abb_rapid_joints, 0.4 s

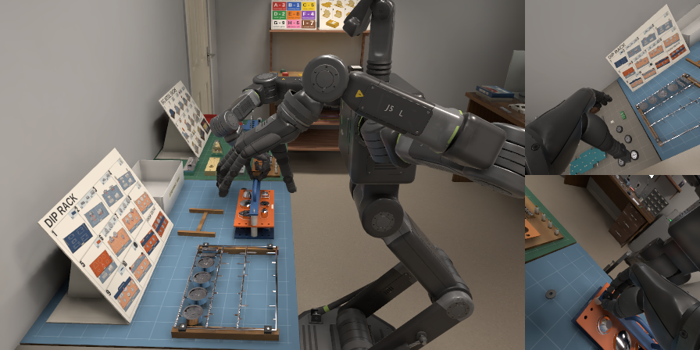R joints 88 30 -99 98 115 -102 -126, 340 -138 109, 0 0 -100, -96 -26 0, 12, tips 19 32 125, 19 62 126, 3 57 126, -10 42 62, -22 40 55. L joints 64 113 -35 116 106 -74 12, 304 473 370, 0 0 -100, -100 0 0, 96, tips 15 12 123, 21 -106 124, 4 -106 125, -13 -107 122, -28 -104 102. Torso joints 301. Base. Camera 274 1121 687, 3 -91 -42, -100 -4 0
T_ROB_R: MoveAbsJ [88.0,29.8,-98.7,98.2,115.1,-102.1,-125.7], vmax, fine, tool0;
T_ROB_R: g_MoveTo 12.4;
T_ROB_R: Set_thumb [19.4,32.1,125.5];
T_ROB_R: Set_index [19.1,62.3,125.7];
T_ROB_R: Set_middle [3.1,56.7,126.2];
T_ROB_R: Set_ring [-9.7,42.0,61.9];
T_ROB_R: Set_little [-21.8,40.5,55.4];
T_ROB_L: MoveAbsJ [64.2,113.2,-34.7,116.0,106.0,-74.4,12.1], vmax, fine, tool0;
T_ROB_L: g_MoveTo 96.0;
T_ROB_L: Set_thumb [15.0,12.0,123.1];
T_ROB_L: Set_index [21.1,-105.6,124.2];
T_ROB_L: Set_middle [4.0,-106.2,125.3];
T_ROB_L: Set_ring [-12.6,-106.9,121.5];
T_ROB_L: Set_little [-28.2,-104.4,102.2];
Set_torso [301.5];
Set_base [0.0,0.0,0.0];

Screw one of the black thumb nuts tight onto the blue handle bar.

T_ROB_R: g_MoveTo 19.1;
T_ROB_R: Set_thumb [11.4,28.7,125.0];
T_ROB_R: Set_index [29.0,60.6,125.6];
T_ROB_R: Set_middle [6.6,64.7,126.0];
T_ROB_R: Set_ring [-9.7,42.0,61.6];
T_ROB_R: Set_little [-21.4,40.5,54.6];
Set_base [0.0,-0.1,0.0];
